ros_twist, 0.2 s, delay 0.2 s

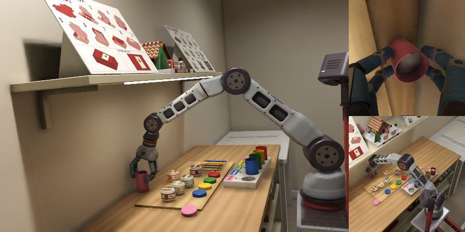R 1034 108 67, 33 -1 -94, 94 0 33, 45, tips 18 -30 147, 18 31 147, -18 34 147, -18 -29 147. Base. Camera 376 1289 467, 37 -92 -11, -93 -37 -9

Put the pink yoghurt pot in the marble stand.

twist: {linear: {x: -0.002, y: 0.000, z: 0.011}, angular: {x: 0.00, y: 0.00, z: 0.00}}
gripper: {position: 0.027}
thumb: {thumb_x: 0.000, thumb_y: 0.000, thumb_z: 0.000}
index: {index_x: 0.000, index_y: 0.000, index_z: 0.000}
middle: {middle_x: 0.000, middle_y: 0.000, middle_z: 0.000}
ring: {ring_x: 0.000, ring_y: 0.007, ring_z: -0.003}
cmd_vel: {linear: {x: 0.000, y: 0.000}, angular: {z: 0.00}}
